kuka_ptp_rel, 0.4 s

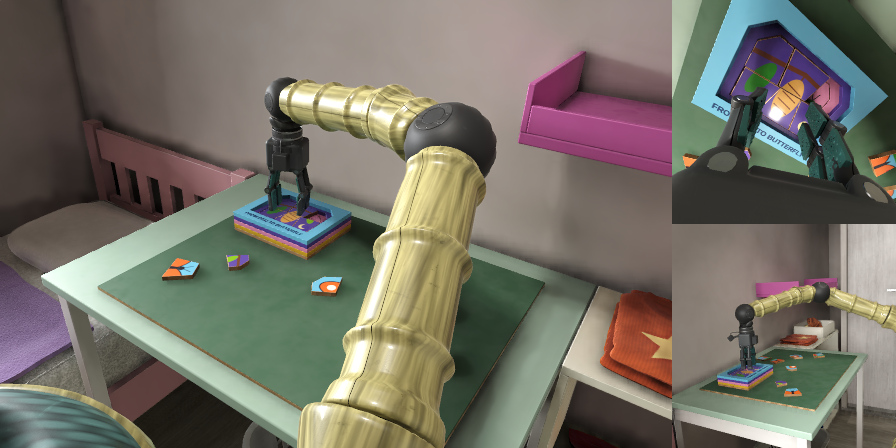R joints 116 23 56 65 -59 -81 51, 940 -167 88, 1 0 -100, -32 -95 0, 53. Torso joints 415. Camera -114 -228 619, 87 -4 -49, -3 -100 2

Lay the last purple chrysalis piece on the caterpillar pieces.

PTP_REL {A1 2.82, A2 2.37, A3 3.07, A4 15.60, A5 -2.34, A6 2.32, A7 -8.25}
GRIP(53.0)
SET_torso({t1 1.0})
